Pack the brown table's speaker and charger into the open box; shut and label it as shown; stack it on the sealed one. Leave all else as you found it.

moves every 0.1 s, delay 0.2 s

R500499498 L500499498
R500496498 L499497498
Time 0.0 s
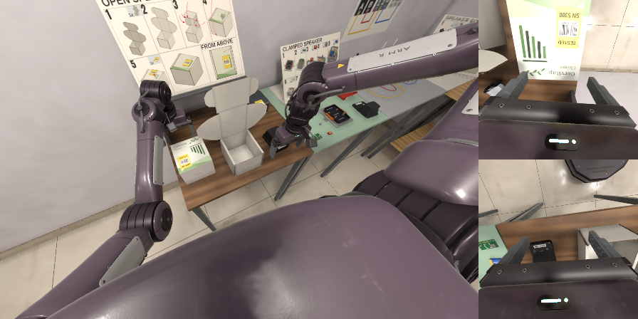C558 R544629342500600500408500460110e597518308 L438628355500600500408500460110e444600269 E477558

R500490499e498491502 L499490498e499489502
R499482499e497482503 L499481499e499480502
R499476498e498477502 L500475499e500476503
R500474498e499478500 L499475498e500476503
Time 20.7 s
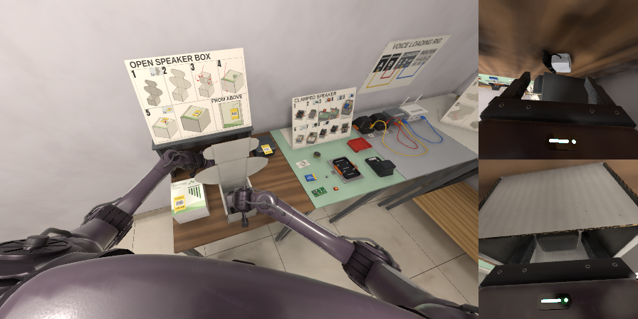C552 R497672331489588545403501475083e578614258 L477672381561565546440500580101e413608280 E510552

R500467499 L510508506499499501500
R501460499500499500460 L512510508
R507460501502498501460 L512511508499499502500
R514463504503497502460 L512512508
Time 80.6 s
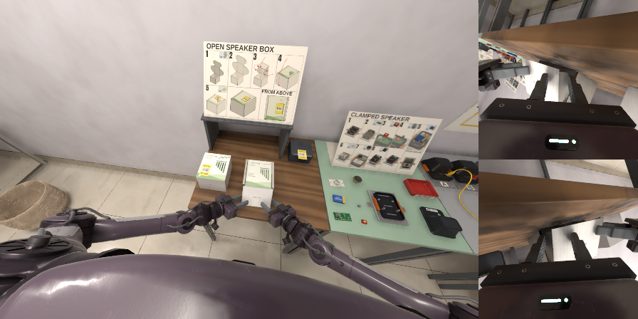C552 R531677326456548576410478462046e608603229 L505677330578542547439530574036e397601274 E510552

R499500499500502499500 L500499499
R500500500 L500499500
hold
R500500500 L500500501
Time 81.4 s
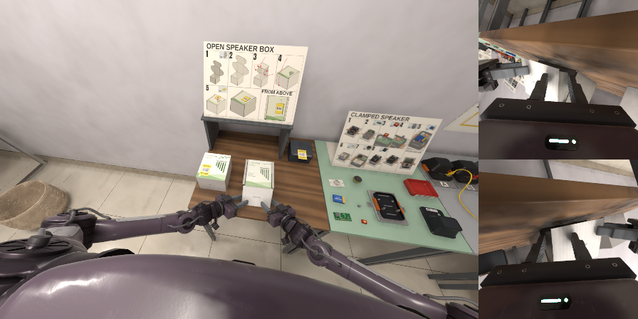C552 R531677327459548577409479464046e607604229 L505677331577542548439530573036e397601274 E510552

R500501502 L500501502
R500501502
R500501502 L501501501
hold
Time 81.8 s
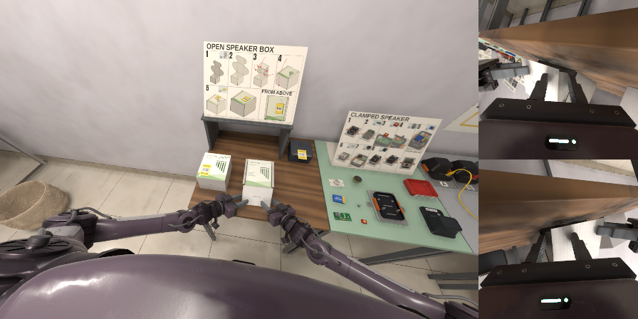C552 R531677328459548577409479464046e607604230 L506677331577542548439530573037e397601274 E510552

hold
L500500500500500501500
hold
hold
hold
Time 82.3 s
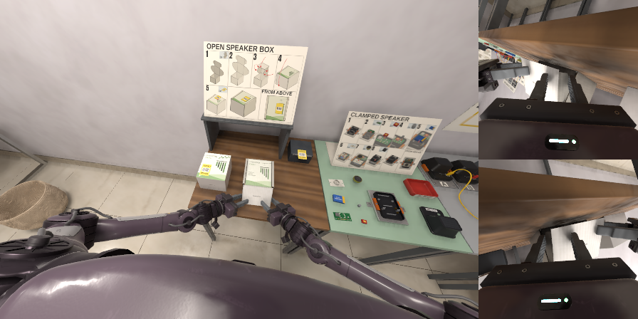C552 R531677328458548577409479464046e607604230 L506677332577542548439529573037e398601274 E510552

R500501499500499500500 L500499499
R500500499
R500500499500499500500
R499500499500499500500 L500499498
R499499498500499500500
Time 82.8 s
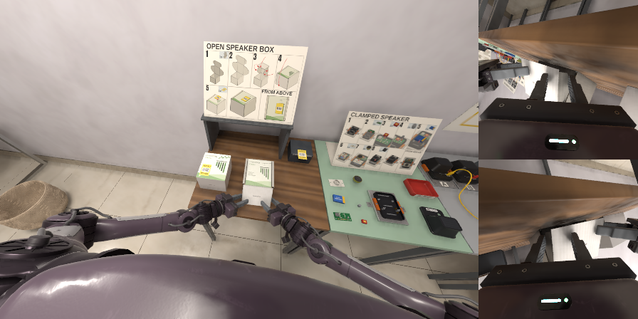C552 R531677328458548577409478463046e607604230 L506677331577542548439529573037e397601274 E510552

L500499498
hold
L500499499
hold
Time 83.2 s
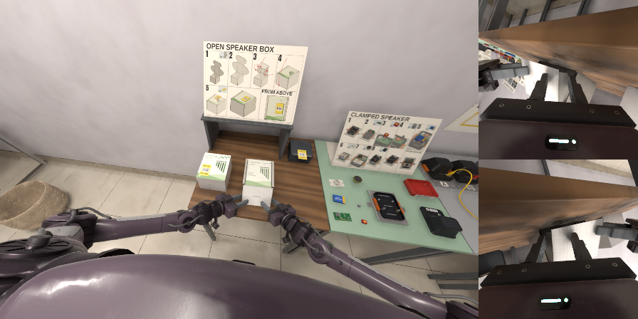C552 R531677328456548576410478462046e607603229 L505677331577542548438529573036e397601274 E510552

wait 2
L500499499500501499500
hold
L500500500500502499500
R500500500
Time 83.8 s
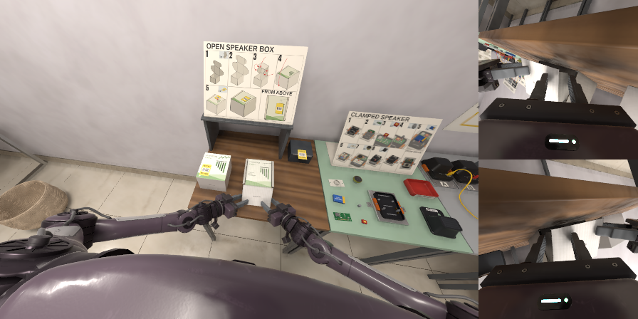C552 R531677328457548576410478462046e607603229 L505677331577542547439530574036e397601274 E510552

R500500501 L501500500
R500500501 L501500500
R500500501 L501499501
R500500501 L501500501
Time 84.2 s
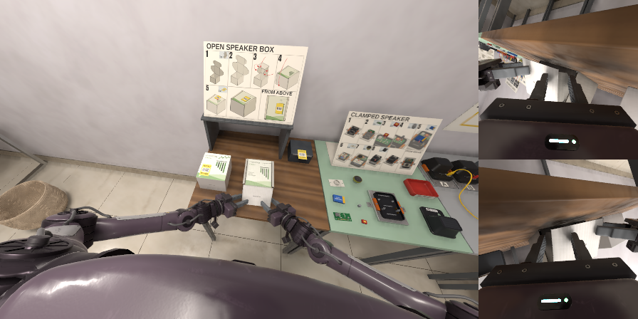C552 R531677328456548576410478462046e607604230 L506677331579541546441530574036e397601274 E510552

R500500502 L500500501
R500500502 L500500501
R500500502 L500500501
R500501502 L501500501
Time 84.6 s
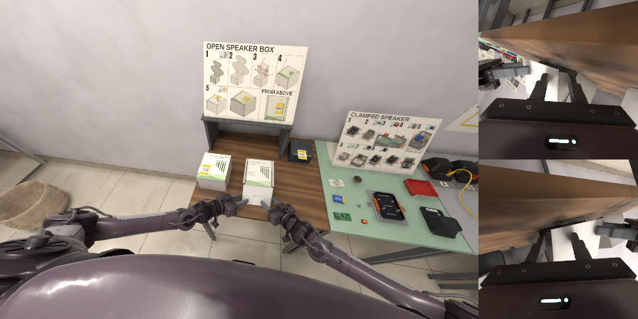C552 R531677328456548576410478462046e607604230 L506677332579541546441530575037e398601275 E510552

L501500501
hold
R500501500 L500500500
hold
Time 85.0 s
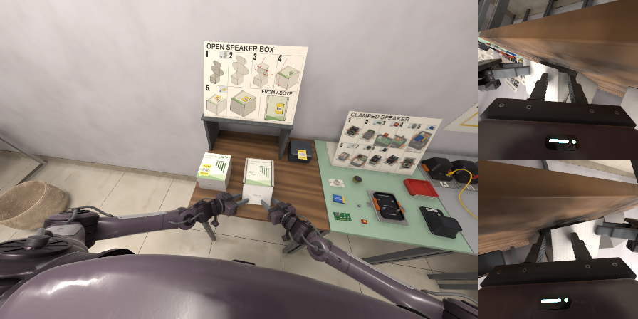C552 R531677329456547577410478462046e607604231 L506677333579541546441530575037e398601275 E510552

hold
L500500500500501499500
R500500499499501499500 L500499499
R500500498 L500499499500501500500
R500500498500501499500 L501499498500501500500
R500499498500501499500 L501499498500501499500
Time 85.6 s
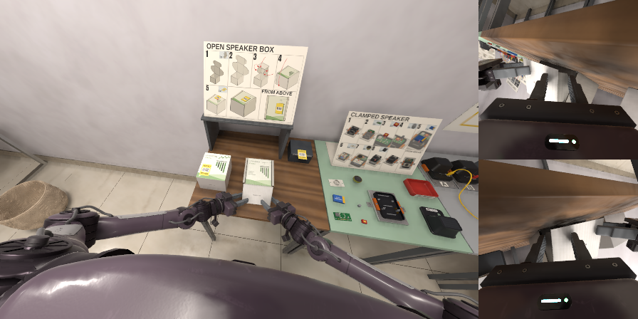C552 R531677329457548576410478463046e607604231 L506677333579541545442531575037e398601275 E510552

R500499498 L501498498500501499500
R500499498500501500500
hold
hold
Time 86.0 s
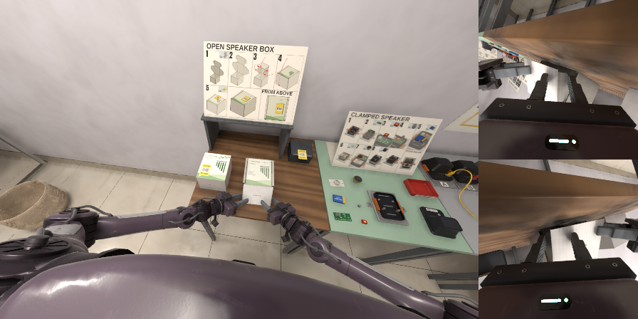C552 R531677329458549577409479464046e607604230 L506677332580540544443531576037e398601275 E510552

L500500499
hold
hold
hold
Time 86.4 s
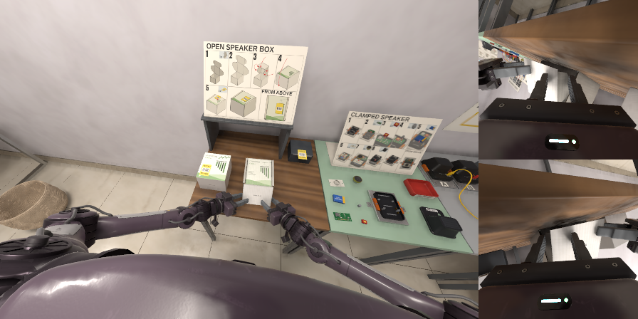C552 R531677329459548577409479464046e607604230 L506677332580540544443531576037e398601275 E510552

R500499500
L500500500
R500499501500501499500
R500500501 L500499501
R500500501 L500500501
R500500501 L500500501
R500500502 L500500501
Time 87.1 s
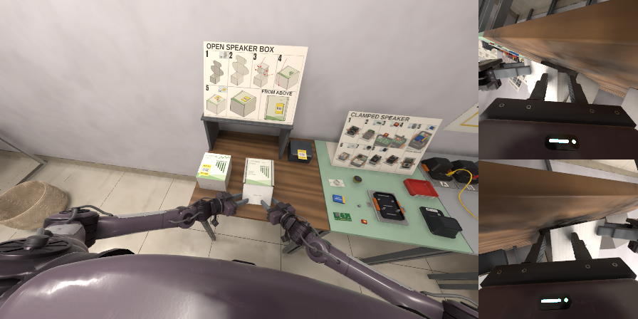C552 R531677329460549577409480465046e606604230 L506677333580540544443531576036e398601275 E510552

R500501502 L500500502
R500501502
L501500501
R500501501 L501501501
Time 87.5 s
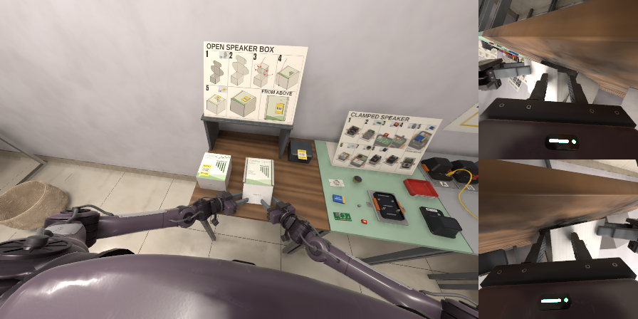C552 R532677330460549577409479465046e606605230 L506677334580540544443531576037e398601276 E510552

R500501501
hold
hold
L500500500500499501500
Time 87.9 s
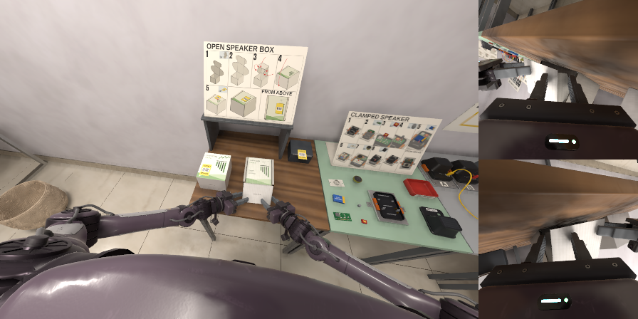C552 R532677331459549577409479465046e606605231 L506678334580540544443531576037e399601276 E510552

hold
R500501501 L500500501501499501500
hold
L500500500500499501500
R501501500 L500500500
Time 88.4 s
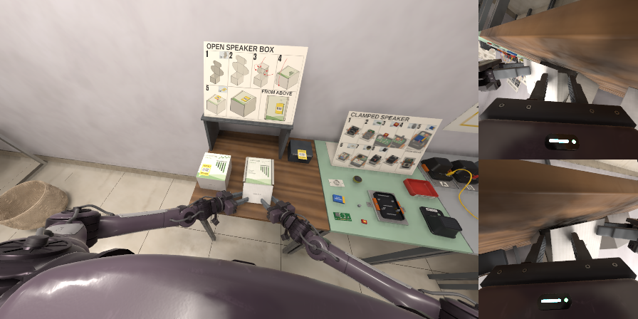C552 R532677331459549577409479465046e606605231 L506678334580540545442530576037e399601276 E510552

R501501501 L500500501500499500500
R501502501500501499500 L500500501500499500500
R501502501 L500500501500499501500
L501500500
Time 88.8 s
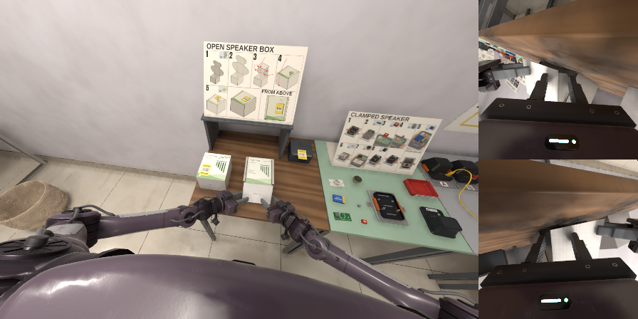C552 R532677331459548577409479465046e606605231 L506678335579541546441530575037e399601276 E510552

R500502501 L501500501500499500500
L500500501500499500500
R501502501 L500500501500499501500
hold
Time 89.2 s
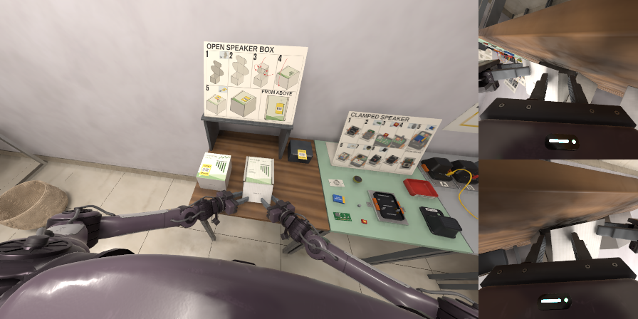C552 R532677332460548578408480465046e606605231 L506678335578541547440530574036e399602276 E510552

R501502501
L500501501500499500500
R501502501
hold
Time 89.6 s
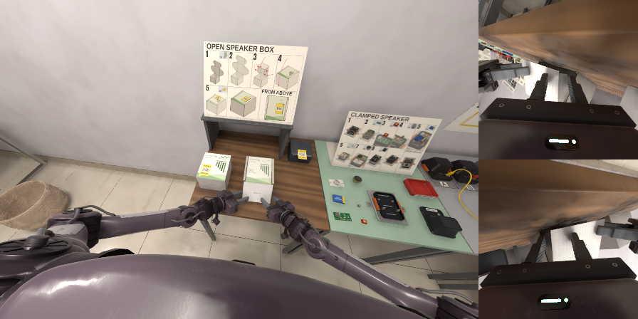C552 R532677332460548578408480465047e606605232 L506678336577542547439529574036e399602276 E510552

hold
hold
hold
hold
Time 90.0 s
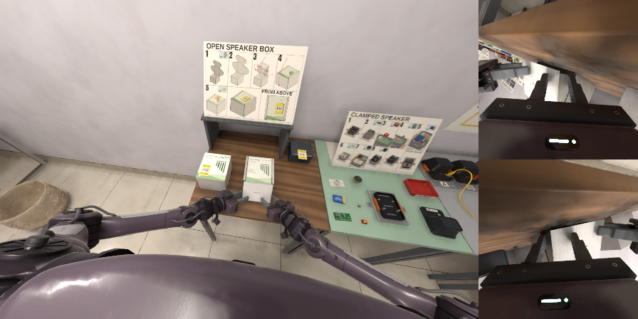C552 R532678332460549578408480466046e605605231 L506678336577542548438529573037e399602275 E510552

hold
L501498499
hold
hold
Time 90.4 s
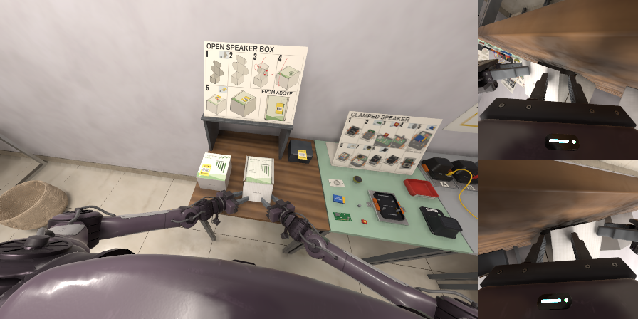C552 R532678332460549578408480466046e605605231 L506678336577542548438529573037e399602275 E510552

hold
R500500499500501500500 L500499499501500500500
R500500500 L500499499501499501500
R500500500500502499500 L500500500500498501500
R500500500500503498500 L500500500500498501500
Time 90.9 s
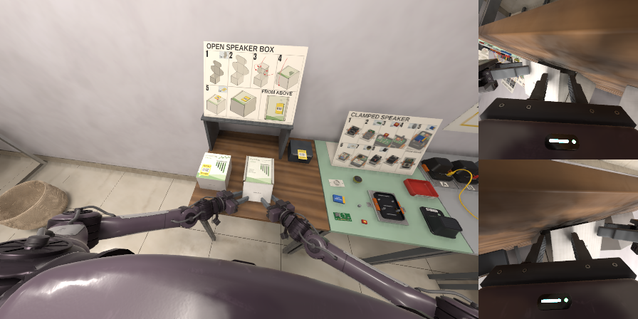C552 R532678332461549578408480467046e605605231 L506678335577542549438529573036e399602275 E510552

R500499500500503498500 L500500501500497502500e502500503
R500499501500503498500 L500500501500497502500
R500499501500504498500e497502504 L500500501501496502500
R500499501500504498500 L499500500501496502500
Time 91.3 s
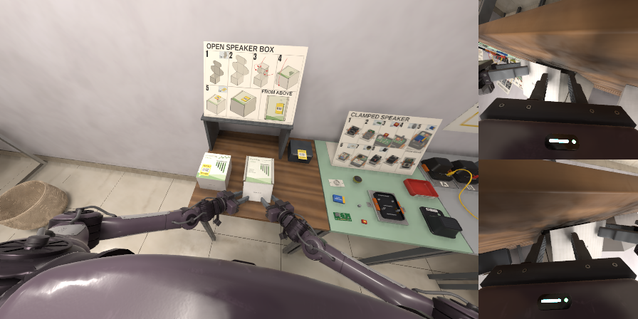C552 R532678332465550579406482470046e604606231 L506678336574544552434527570036e400602275 E510552

R500499501500504498500 L499499500500496502500
R501500500499504498500 L499499501500496503500
R500500500499504497500 L500500500501496503500
R500500500500504497500 L500500500501496502500
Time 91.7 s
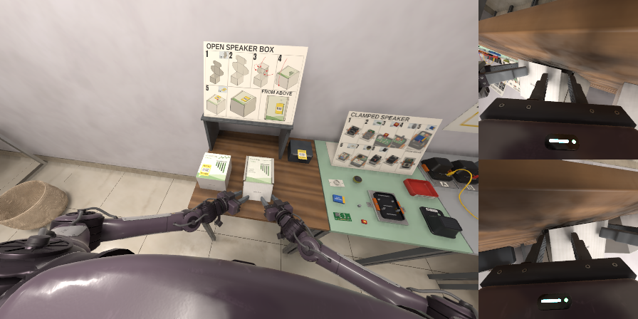C552 R532678333472551581404485476046e603607232 L506678337569546556430525566036e400603275 E510552

R500500500500503499500 L500500500500497501500
hold
hold
hold
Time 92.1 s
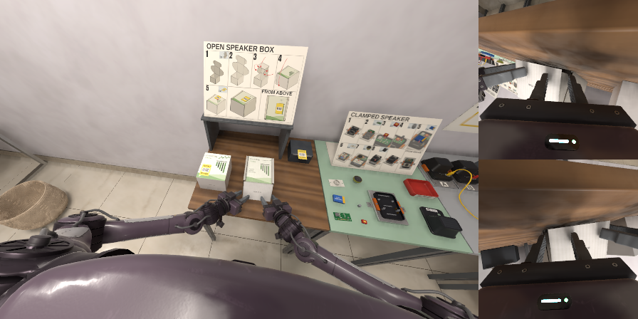C552 R532678333477552582403487480046e601609231 L506678337565548559426523563036e401604274 E510552

hold
R501499499 L499491496498502502500
R502499499 L499482492496503505500
R502500499 L500472490494505507500
R503500499499500500500 L502465489492507509464
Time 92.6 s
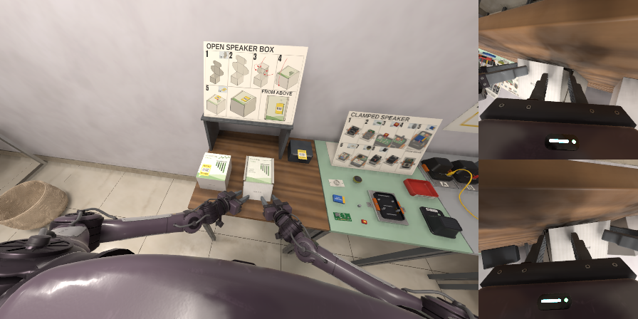C552 R533678333477553582403487481046e601609231 L506676336565550557426522564036e400603274 E510552

R504500499 L504460498495508511500
R504499500499500500500 L508458508498508511500e499481523
R503500499 L513463518500508510500e509486528
R503499499499500500500 L516470526501508510500
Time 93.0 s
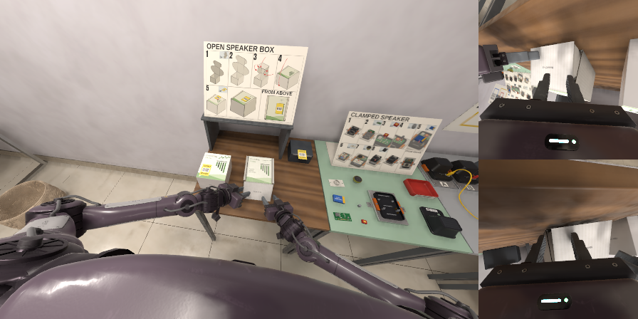C552 R534678333477553581403487481046e602608231 L507661334562564546430517569022e394594279 E510552

L520482534501506508500
L523492539500504506500
L524498541500504505500
L524499543501504504500
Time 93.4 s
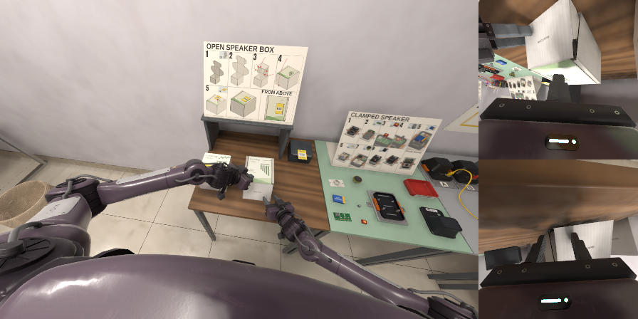C552 R535678333477555580403487481046e603607231 L515651347557571541436508576000e401591291 E510552

L525500543501504504500e542495527
L525500542501503504500e545492526
L523502540501503504500e546491522
L521505536500503504500
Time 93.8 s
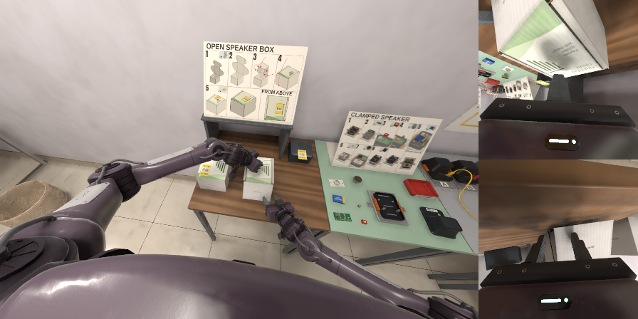C552 R535678333477554581403487481046e603607231 L526650366555574538440503580000e418591302 E510552

L518512526
R500500500 L514519515501500501500
R500500502 L507520506
R500500505499500500500 L502515501
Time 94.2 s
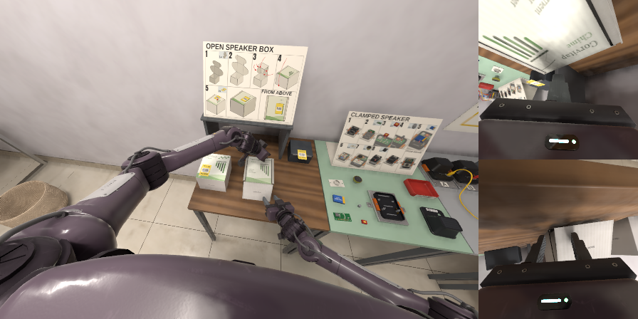C552 R534678332476554581403487481046e602607230 L535655380553577536443501582000e436587309 E510552

R499500507498500500500 L499509499
R500501509498501500500
R501502510498501500500
R502501510498500500500
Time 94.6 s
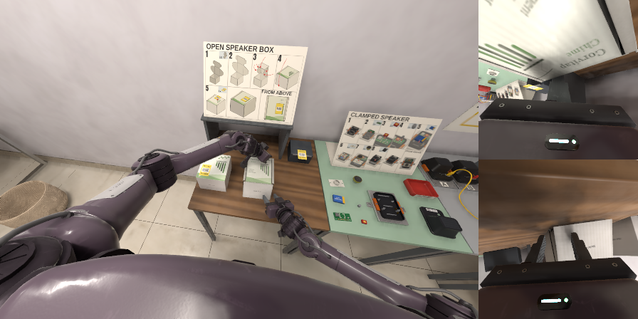C552 R535679335476556580403486481046e602608232 L537660382553576538443500582000e442589309 E510552

R502499511
R502499511
R502499510
R502498510
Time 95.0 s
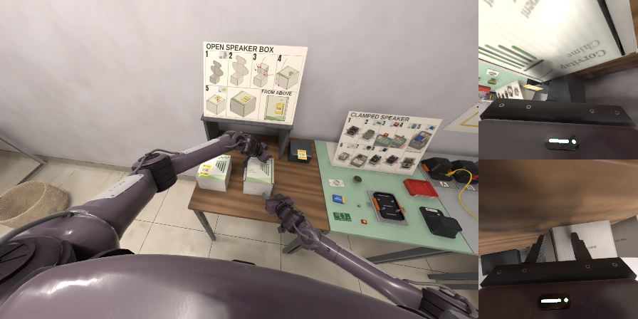C552 R535679339476558578403485481046e602608235 L537660382553576538442500582000e442589309 E510552

R501498509
R502498510
R502497509
hold
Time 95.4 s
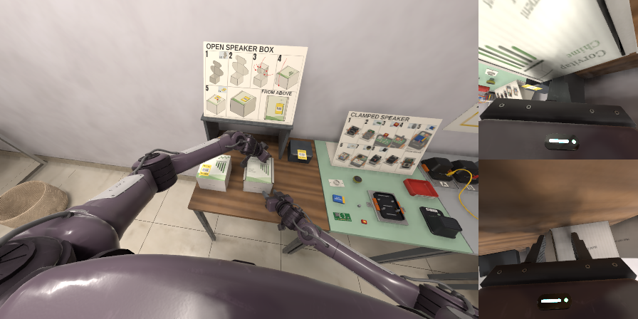C552 R535680341475558577403485480047e601608236 L536660383553576538442499582000e442589309 E510552

hold
R503497507
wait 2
R502497501 L499497493
R501497495 L499489494
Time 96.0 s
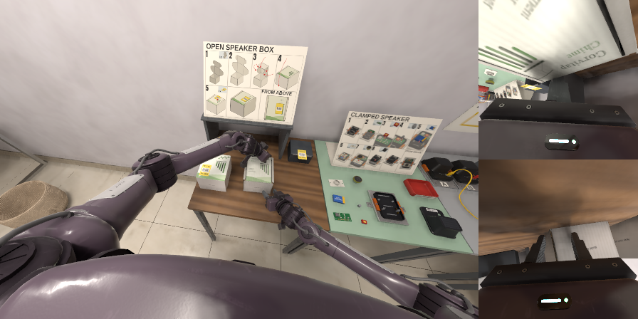C552 R535680341475558577403485479047e601608236 L536660383553576539442499581000e442589309 E510552

R500497486501502499500 L499480495500502500500
R500496479501500498480 L497474498502504500500
R504493481502498493500 L493479497504508502500
R510488489503497488500 L491488496506512502500
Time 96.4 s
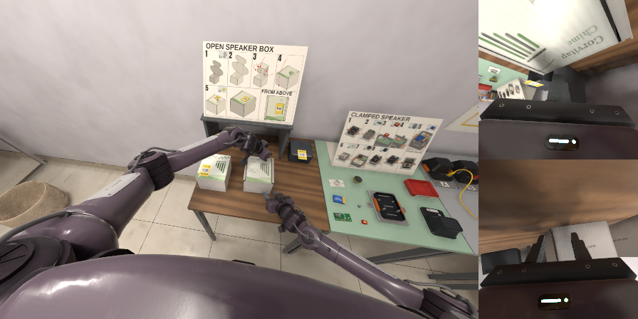C552 R536679337476558578403486481046e602608233 L536654381553576537444499583000e440588309 E510552

R515485494504495485500 L490494495508515502500
R517483497504494484500e514486503 L489496495509516502500
R518482498505494483500 L489496495509516503500
R518481498505494483500 L489497493509516503500
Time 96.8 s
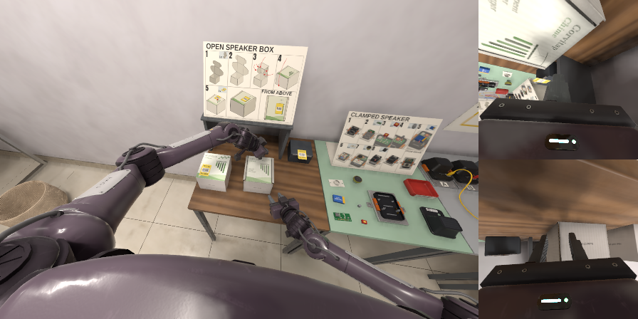C552 R541673333482558580403505475030e606604231 L533649380557574534461488591000e434585311 E510552

R518481498504494483500 L489496493509516502500e488491502
R518481498505494483500 L488496494509516502500
R518482500505494483500 L488496494509516502500
R518484502505494483500 L488497493509516503500
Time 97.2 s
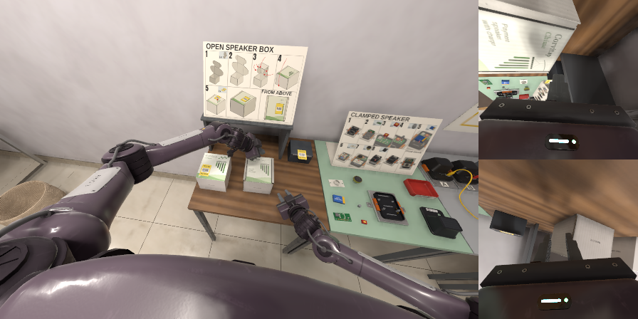C552 R549665332489556582411532467026e612598231 L528648378563572530485474595000e428582311 E510552

R518487506505494483500 L489496494509517503500
R519490511504495483500 L489497494509517503500
R520494518504495483500 L489497494509516502500
R521498524505494483500 L488497493509516502500
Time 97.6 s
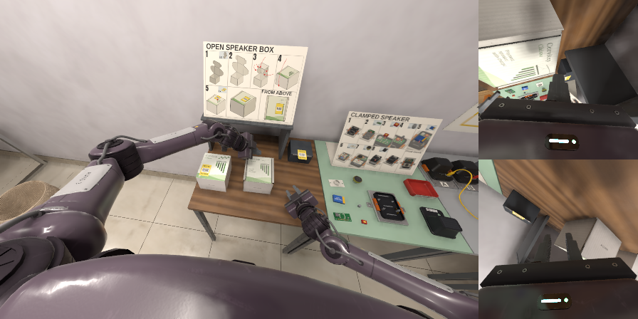C552 R558659335496552585426556462026e616593230 L523647376566571523510461591000e422578311 E510552

R520502529505494483500 L488497493509516502500
R521504533505494483500 L488496493509516503500
R521506534504494483500 L488497493509516503500
R522506534504494483500e493504522 L488497494509516503500
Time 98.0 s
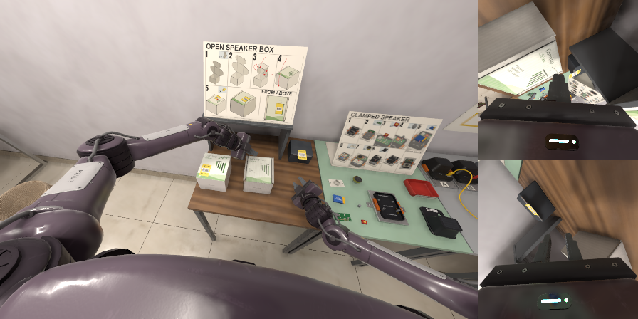C552 R567659346501546589447575461026e616593234 L518646373569571517533449580000e418575311 E510552

R521505534505494483500e491504524 L488497493509516502500
R521505534505494483500 L488496493509516502500
R521505534504494483500 L488497493509516503500
R520504531504495484500 L489497494508515503500
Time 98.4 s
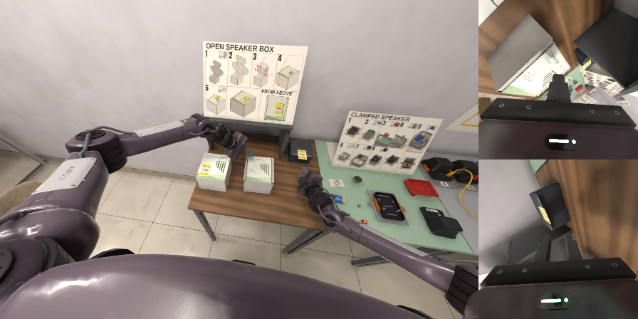C552 R577662362504539592472589463026e613595243 L513645370569572510553441561000e415571311 E510552

R511502518503497490500 L493498495505509501500
R503500505 L497498498502503500500
hold
hold
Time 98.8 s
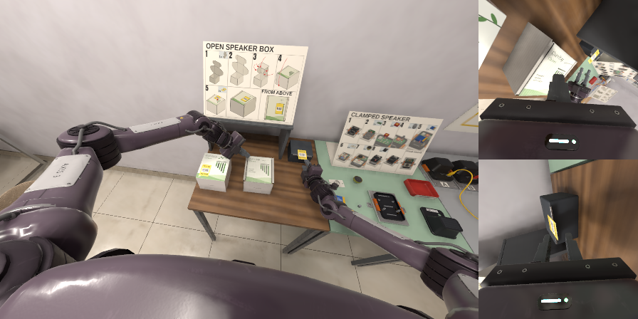C552 R583664373505534594491594467026e608597250 L510644369568573505564437545000e414567311 E510552

hold
hold
R499500499
L499500499
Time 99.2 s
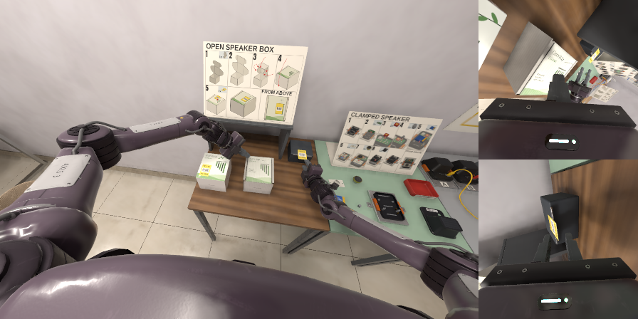C552 R584664373505534594491594467026e608597251 L510644369568573505564438545000e414567311 E510552

hold
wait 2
R500500503 L494498497504507501500
R500502508 L489497495507514502500
R499503514500499500500 L487497494509516503500
